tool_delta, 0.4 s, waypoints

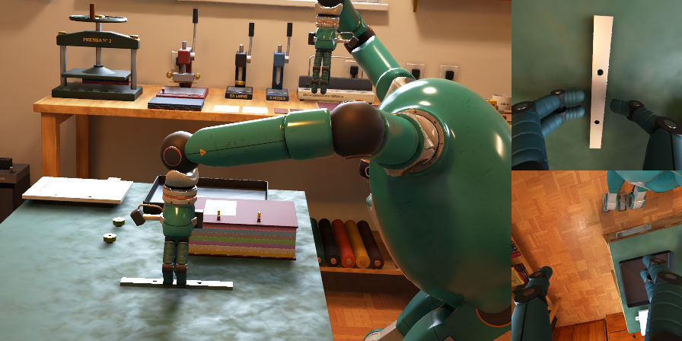R 190 257 1931, 0 100 0, -22 0 -98, 126, tips 0 -75 146, 12 74 147, -12 74 147. L -115 525 1222, -1 100 0, -1 0 100, 32, tips 0 26 130, 12 -24 131, -12 -24 131. Base. Camera 538, 1 25 97, 100 -5 0

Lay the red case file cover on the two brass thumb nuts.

R500500500 L500500472500500500502t500500499i500498500m500498500
